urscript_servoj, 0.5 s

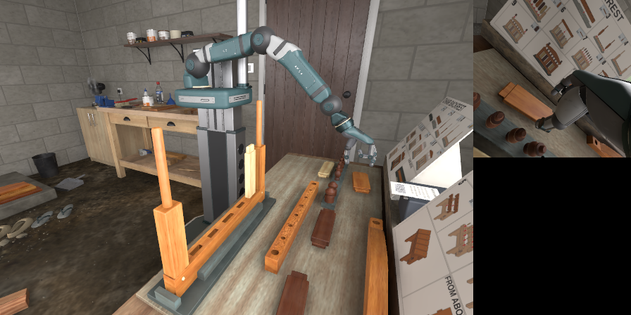R joints -90 71 66 4 -3, 42 725 879, 3 4 -100, -5 100 4, 43, tips 15 7 125, 15 86 126, 6 44 74. Torso joints 756. Base. Camera 955 750 1199, -80 -49 -34, -52 86 -2
servoj([-1.5765, 1.2358, 1.1527, 0.0629, -0.0527])
rq_move(141)
set_thumb([0.015, 0.007, 0.125])
set_index([0.015, 0.086, 0.126])
set_middle([0.006, 0.044, 0.074])
set_torso([0.756])
set_base([0.000, 0.000, 0.0000])

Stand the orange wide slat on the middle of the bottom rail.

servoj([-1.5998, 1.3744, 0.9373, 0.1814, -0.1131])
set_middle([0.006, 0.043, 0.073])
